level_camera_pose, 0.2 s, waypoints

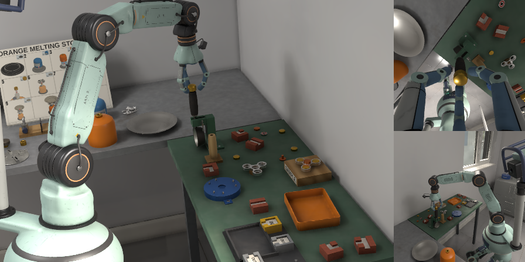R -89 819 2010, 0 100 0, 44 0 -90, 38, tips 0 -27 147, 24 14 147, -23 13 146. Base. Camera 1050, -4 44 90, 100 9 0
R478705752500600500544500410038t500500500i500500500m500500500 B500500500

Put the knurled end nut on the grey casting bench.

R478705752501600500498500400038i499500500m501500500
